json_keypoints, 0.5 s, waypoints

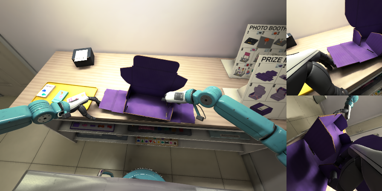R 511 -101 30, 45 9 -89, 6 99 14, 0, tips 16 37 107, 20 50 109, 6 46 61. L 423 269 21, -3 -53 -85, -100 8 -2, 66, tips 15 -6 125, 21 -87 126, 4 -87 125. Base. Head 5 54. Camera 151 6 563, 58 5 -81, 8 -100 0
{"right": {"points": [456.6, -112.6, 136.1, 510.2, -111.1, 28.3, 511.5, -91.3, 31.0], "thumb": [15.8, 36.6, 106.6], "index": [19.6, 49.6, 108.7], "middle": [6.5, 46.4, 61.2]}, "left": {"points": [426.7, 331.7, 122.6, 380.6, 272.1, 19.8, 466.4, 265.3, 21.3], "thumb": [15.3, -6.2, 124.7], "index": [20.7, -87.0, 125.5], "middle": [4.2, -87.4, 125.1]}, "base": [0.0, 0.0, 0.000], "head": [0.079, 0.948]}

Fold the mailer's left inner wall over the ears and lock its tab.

{"right": {"points": [458.9, -97.3, 131.7, 510.9, -107.4, 23.6, 512.0, -87.5, 24.1], "thumb": [20.4, 59.6, 91.7], "index": [23.4, 31.4, 92.2], "middle": [6.5, 44.8, 62.9]}, "left": {"points": [411.8, 308.9, 145.9, 378.7, 233.6, 48.4, 463.9, 227.3, 62.7], "thumb": [15.4, -5.8, 124.7], "index": [21.1, -87.7, 125.5], "middle": [4.2, -87.8, 125.7]}, "head": [0.078, 0.949]}
